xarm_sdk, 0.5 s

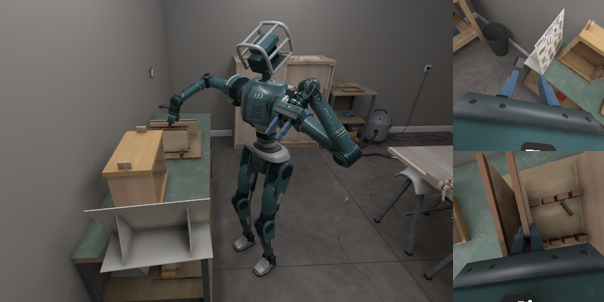R 408 -482 168, 30 -18 -94, -48 -87 1, 10. L 327 395 463, 72 0 -70, -1 -100 -1, 42. Base. Camera 901 969 840, -48 -73 -49, -84 55 0
right.set_servo_cartesian([408.0, -482.1, 168.4, 179.2, -20.5, -28.7])
right.set_gripper_position(77)
left.set_servo_cartesian([327.1, 395.4, 463.0, -179.2, -45.7, -1.2])
left.set_gripper_position(324)
base.move(0.0, 0.0, 0.0)

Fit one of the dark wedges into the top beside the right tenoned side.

right.set_servo_cartesian([407.6, -481.3, 165.6, 179.2, -20.5, -28.7])
right.set_gripper_position(231)
left.set_servo_cartesian([327.2, 395.2, 463.1, -179.2, -45.7, -1.2])
base.move(-0.1, 0.0, 0.0)
